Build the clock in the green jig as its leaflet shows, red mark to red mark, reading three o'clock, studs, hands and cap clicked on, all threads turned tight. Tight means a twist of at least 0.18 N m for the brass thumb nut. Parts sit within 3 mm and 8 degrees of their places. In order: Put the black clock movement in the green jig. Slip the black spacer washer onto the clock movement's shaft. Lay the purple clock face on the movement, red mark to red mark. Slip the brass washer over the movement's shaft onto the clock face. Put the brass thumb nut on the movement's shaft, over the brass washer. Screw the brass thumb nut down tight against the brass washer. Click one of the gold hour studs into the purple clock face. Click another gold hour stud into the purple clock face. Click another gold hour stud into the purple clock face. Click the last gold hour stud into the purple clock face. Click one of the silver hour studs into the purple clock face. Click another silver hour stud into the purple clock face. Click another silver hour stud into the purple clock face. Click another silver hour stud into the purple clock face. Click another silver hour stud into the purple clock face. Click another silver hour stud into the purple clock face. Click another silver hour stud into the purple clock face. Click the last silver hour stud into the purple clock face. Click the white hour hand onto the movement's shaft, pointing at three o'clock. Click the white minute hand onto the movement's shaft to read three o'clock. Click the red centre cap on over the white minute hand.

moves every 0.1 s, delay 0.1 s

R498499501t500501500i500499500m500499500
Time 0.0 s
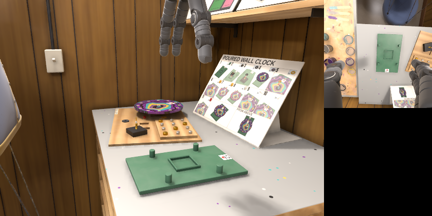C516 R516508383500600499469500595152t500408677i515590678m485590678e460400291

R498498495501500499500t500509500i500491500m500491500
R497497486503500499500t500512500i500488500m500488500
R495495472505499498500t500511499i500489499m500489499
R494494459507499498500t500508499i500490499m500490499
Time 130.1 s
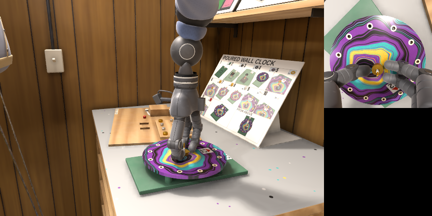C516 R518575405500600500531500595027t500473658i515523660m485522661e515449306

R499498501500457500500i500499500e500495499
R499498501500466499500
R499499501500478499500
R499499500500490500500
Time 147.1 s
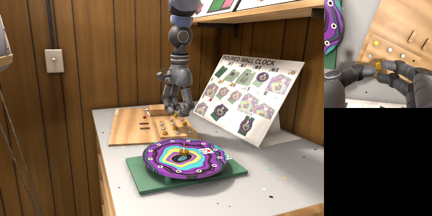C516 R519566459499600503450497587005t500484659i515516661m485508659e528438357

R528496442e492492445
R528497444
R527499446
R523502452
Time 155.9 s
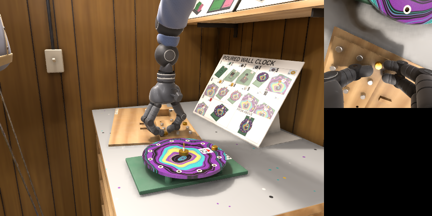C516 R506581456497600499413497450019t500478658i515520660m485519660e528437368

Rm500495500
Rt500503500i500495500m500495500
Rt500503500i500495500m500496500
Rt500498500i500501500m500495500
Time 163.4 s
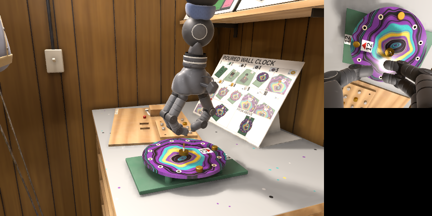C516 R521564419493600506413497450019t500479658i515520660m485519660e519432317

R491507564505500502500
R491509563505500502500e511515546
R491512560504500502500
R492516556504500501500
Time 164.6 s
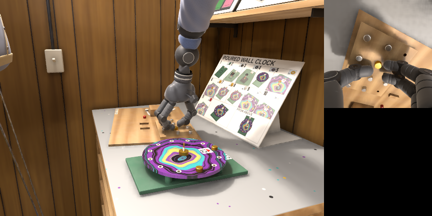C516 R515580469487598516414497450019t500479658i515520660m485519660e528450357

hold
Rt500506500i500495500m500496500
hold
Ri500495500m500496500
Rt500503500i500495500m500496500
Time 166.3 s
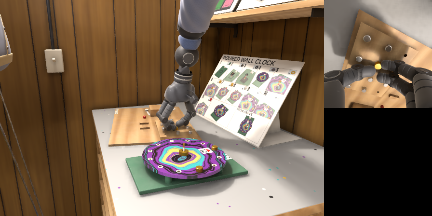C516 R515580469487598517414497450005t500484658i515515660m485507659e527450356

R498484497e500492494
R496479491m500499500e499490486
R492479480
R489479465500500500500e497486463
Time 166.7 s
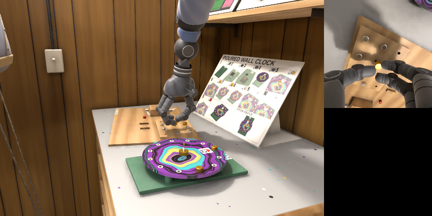C516 R514573466487598517414497450004t500484658i515516661m485505659e527446353

R486482454e494487452
R485485447e490491446
R483489444e487492445
R483492444e484495445
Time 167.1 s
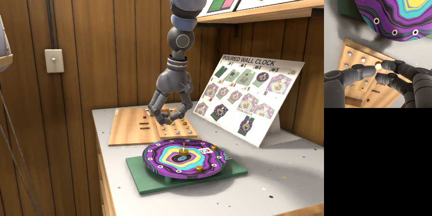C516 R508566445488598517413498450004t500484658i515516661m485505659e524440333

R483494444e481497445
R482497443e478498443
R483499446e476500445
R485501450e475503450
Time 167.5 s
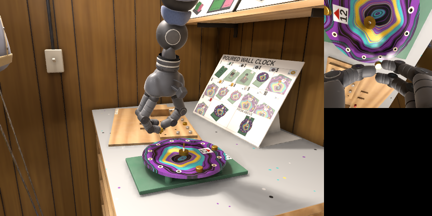C516 R501564420487598518413498450004t500484658i515516661m485505658e516438308

R487503457e477502458
R489505467
R493506478
R495507488
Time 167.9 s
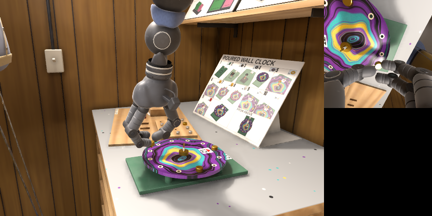C516 R496566402487598518414498450004t500484658i515516661m485505658e506439290

R497507495
R499505498
R499502500
R498500500
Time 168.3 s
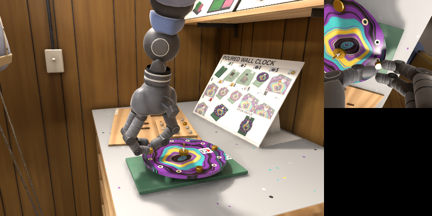C516 R495569400487598517414497450004t500484658i515516661m485505658e504441287

hold
hold
R499499501t500503499i500494497
hold
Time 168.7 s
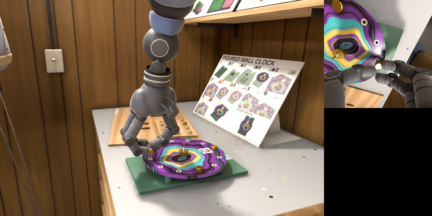C516 R495569399487598517414497450004t500484658i515516661m485505658e504441286

hold
R499499501
hold
hold
R499502502
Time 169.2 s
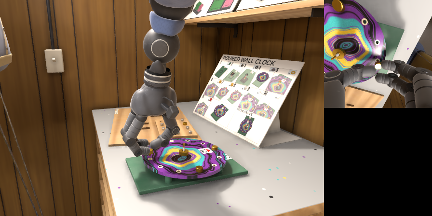C516 R495570400487598517414497450004t500484659i515515661m485505658e504441287

R500505502
R500505502
R499504501
R499503501
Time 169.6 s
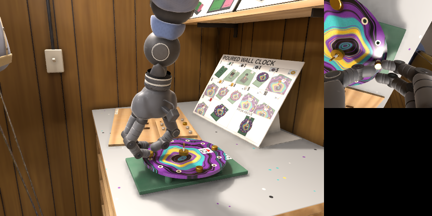C516 R495572400487598517414497450004t500484659i515515661m485505658e505442288

R499501501
hold
hold
R499501501t500506497i500492496m500497499
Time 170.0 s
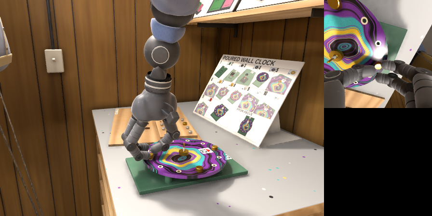C516 R495573400487598517414497450004t500484659i515515661m485505658e505443288

R499503501t500510495i500489494m500495498
R499503501498500499500
R499503501497500498500t500510495i500488494
R499504502496500497500m500498499
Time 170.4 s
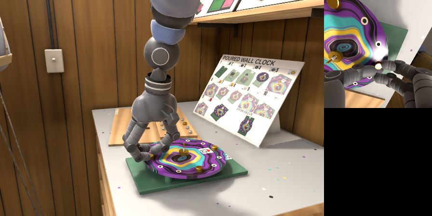C516 R495574400487598516414497450001t500485659i515516661m485501657e506444289

R499505501496500497500
R499507501496500498500
R499507501496500498500
R500506501
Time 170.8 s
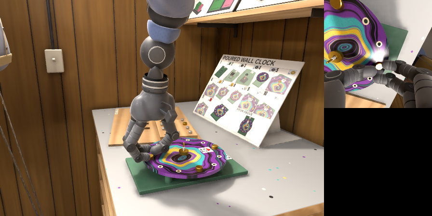C516 R496575400491599510413498450000t500486658i515517661m485500657e509443294

R500505501499500500500
Rt500507497
hold
hold
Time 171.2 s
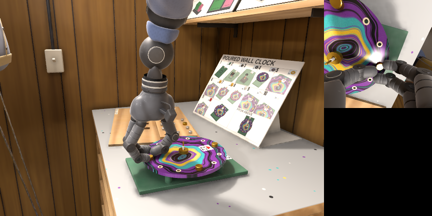C516 R496575400492599508413497450000t500487657i515518661m485500657e511443297

hold
R498502500t500503499i500492497
R498500500t500501500i500499500m500499500
R497498500t500499500i500501500m500501500
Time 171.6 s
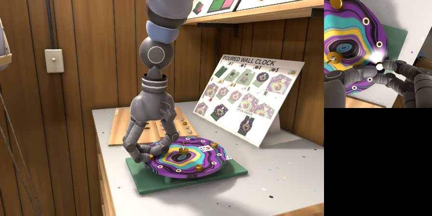C516 R496575400492599508413497450000t500486658i515518660m485500657e511443297

R497497500t500497499i500503500m500503500e499497497
R497497500t500496499i500505500m500505500
R498496501t500493500i500507500m500512501
R498492501t500495501i500503500m500516502
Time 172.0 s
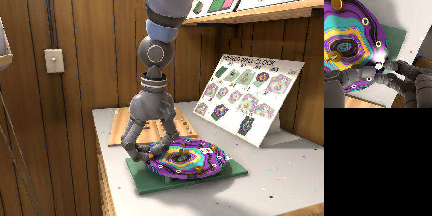C516 R495574400492599508414497450007t500483657i515521660m485504657e511442297

R500488503i500499500m500514503
R503487512500501500500i500496500
R506487523499502500500
R511489536499503500500m500502501
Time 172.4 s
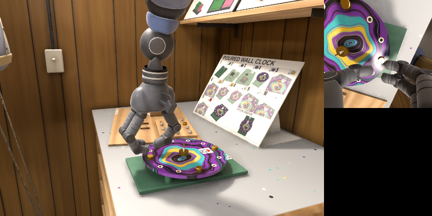C516 R496570404492599508413497451019t500479658i515521661m485519659e511440298

R516491548499503500500e520495543
R517494554499503499500e521495551
R518495557500504499500e518499553
R518497557500505499500e516501553
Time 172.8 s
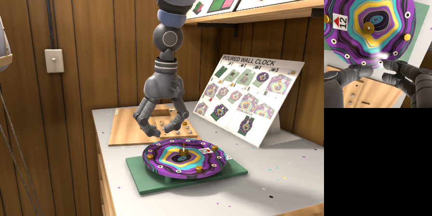C516 R504567425493600507411497455019t500479658i515520661m485520660e520437318

R519499556500504499500e513503552
R519502557500504499500e511505552
R518504557500504499500
R519503558500504499500
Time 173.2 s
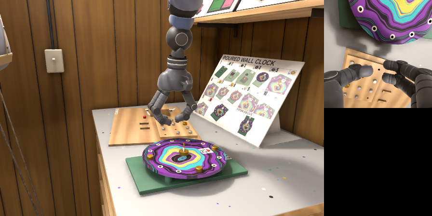C516 R513567450493600506408496461019t500479658i515520661m485520660e526438343

R518508556500504499500
R517510552500504499500
R515512546500504499500e500511546
R511514535
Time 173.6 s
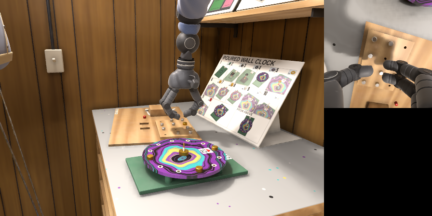C516 R521572474493600506406496467019t500479658i515520661m485520660e528442367

R507515523500502498500
R504513511
R499512503501500499500
R499508500
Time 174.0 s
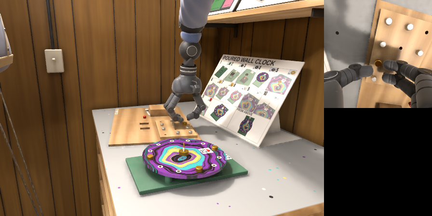C516 R525578483495600505405497469019t500479658i515520660m485520660e527447379

R499505500
hold
hold
hold
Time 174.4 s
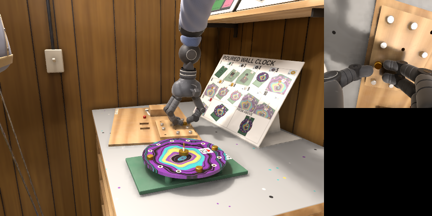C516 R524581483495600506405497469019t500479658i515520660m485520660e527449379

hold
hold
hold
R499499500
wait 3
R499498500
R500498499
hold
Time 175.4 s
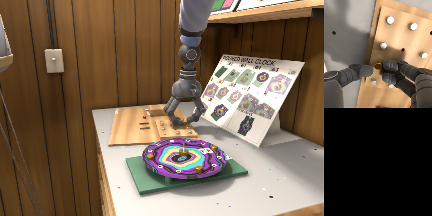C516 R524581482495600506405497469019t500479658i515520660m485520660e527449379

hold
hold
Rt500505500i500494499m500495500
hold
Ri500495500m500495500
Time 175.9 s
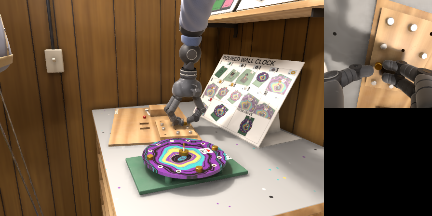C516 R525580482495600506405497469014t500481658i515517660m485518660e527449378

Rt500503500i500495500m500495500
Rt500498500i500501500m500495500
Rm500495500
Ri500501500m500495500
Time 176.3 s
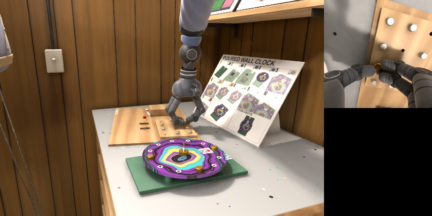C516 R525580482495600506405497469008t500482658i515515660m485512660e527449378

Rt500501500i500499500m500500499
Rt500504499i500497499m500500499
Rt500506500i500495500m500497500
Ri500499500
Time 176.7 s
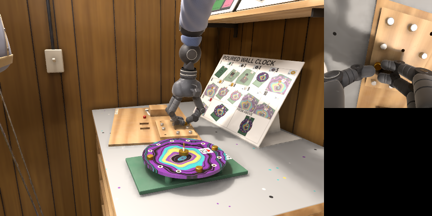C516 R525580482495600506405497469007t500483658i515515660m485510659e527449378

Rt500501500i500498499m500501500
Rt500502498i500496497m500500499
hold
R499496500t500504498i500494497m500498499
R499490500
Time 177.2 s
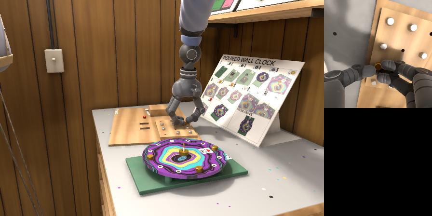C516 R525580482495600506405497469005t500484659i515515661m485508659e527449378

R498483496
R495478488
R491477474
R487478459e502485458
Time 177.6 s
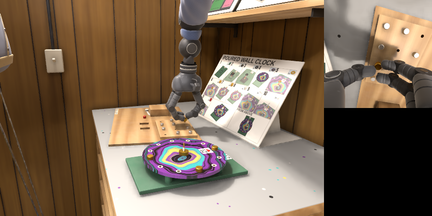C516 R524574479496600506405498469004t500484659i515515661m485507659e528445375

R484481448
R482486441
R482491440e495492442
R483495442e492495446
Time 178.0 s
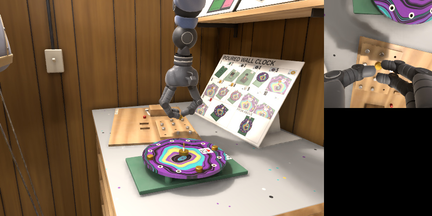C516 R518566457496600507405498469004t500484659i515515661m485507659e527439352

R484499449e491498452
R486503459
R491502471
R494506482
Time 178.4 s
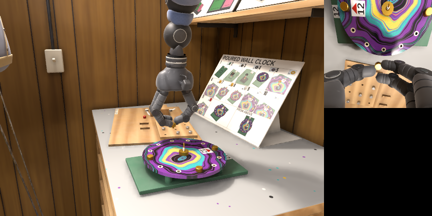C516 R511566435496600507405498469004t500484659i515515661m485507659e524437331

R496506491
R498505497
R499503500
hold
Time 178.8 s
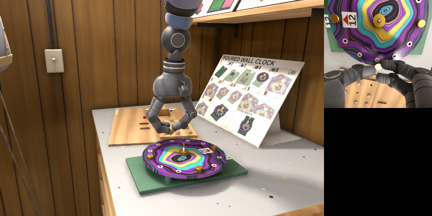C516 R510569429495600506405497469004t500484659i515515661m485507659e522439326

hold
hold
R500504500
R501509499
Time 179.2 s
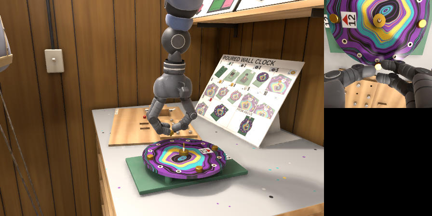C516 R510569429495600506405497469004t500484659i515515661m485507659e522439326

R500508499
R500504500
R499502501
R498502501
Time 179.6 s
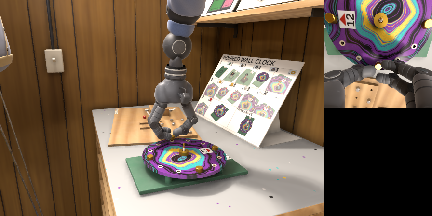C516 R511573429495600506405497469004t500484659i515515661m485507659e523442326

hold
hold
hold
R499500500t500506497i500492497m500498499
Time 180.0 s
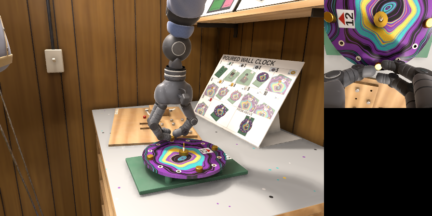C516 R510573429495600506405497469004t500484659i515515661m485507659e523442326

R499502500t500509495i500490495m500495498
R498501500
R497500500t500510494i500488494m500496498
R497501500499500500500
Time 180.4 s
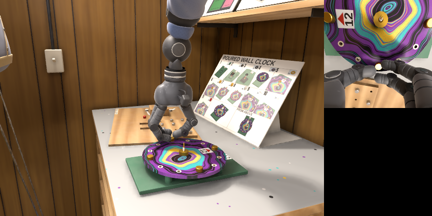C516 R510574429495600506405497469002t500484659i515515661m485503657e523443326

R498502500
R498504499498500499500
R498505499
R498507499498500500500
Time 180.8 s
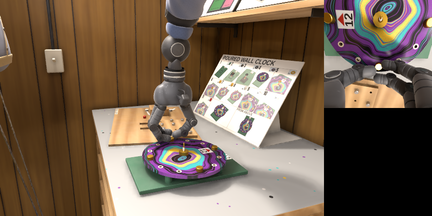C516 R510574429496600504405498469001t500485658i515516661m485501656e523443328

R498508498
hold
hold
R498503499t500507497i500490496
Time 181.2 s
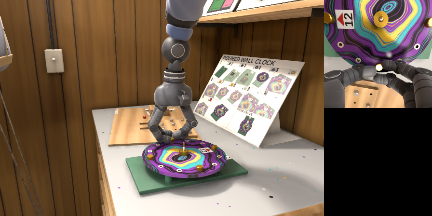C516 R510575429496600503405497469001t500485657i515516661m485501656e523443329

R497501499t500503499i500497499
R497499500t500499500i500501500m500501500e500499499
R497497501t500498500i500502500m500502500e501498501
Rt500496500i500504500m500504500e500500499
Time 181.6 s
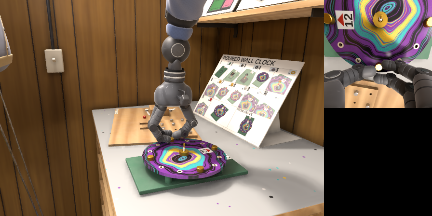C516 R510575429496600503405497469002t500484658i515516661m485502656e523442330

R498497501t500495500i500505500m500505500
R498493501m500514502
R499488504i500501499m500514503
R497486514499499499500m500512503
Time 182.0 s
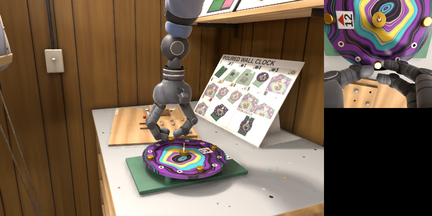C516 R510573429496600503405497469014t500480658i515521661m485511657e523441329

R495488526499497499500m500506502
R493491542499495500500t500499501e508496543
R491495554499494500500e509497556
R490499560499493499500e507502563
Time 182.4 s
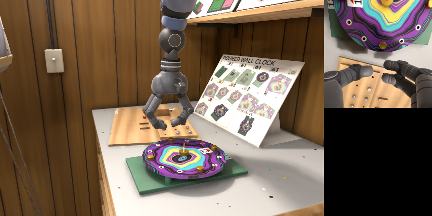C516 R508569443496600502407497464019t500479658i515521660m485519659e526439341

R490502561499492499500e504505564
R489508557499493499500
R491510552499494499500
R493513541500495499500
